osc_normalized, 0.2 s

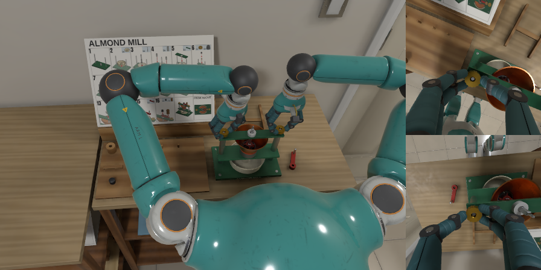R 404 -112 181, 0 0 -100, 4 100 0, 19, tips 0 -19 145, 12 17 146, -12 17 146. L 404 67 182, 15 10 -98, 33 -94 -5, 20, tips 0 20 144, 12 -18 146, -12 -17 146. Base. Camera -191 207 890, 63 -8 -77, -9 -100 2

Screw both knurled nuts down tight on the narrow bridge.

[-0.003, -0.001, -0.001, -0.001, -0.002, -0.669, 0.93, 0.000, 0.000, 0.000, 0.000, 0.000, 0.000, 0.000, 0.000, 0.000, -0.006, 0.002, -0.001, 0.004, 0.003, -0.670, 0.91, 0.000, 0.000, 0.000, 0.000, 0.000, 0.000, 0.000, 0.000, 0.000, 0.000, 0.000, 0.000]
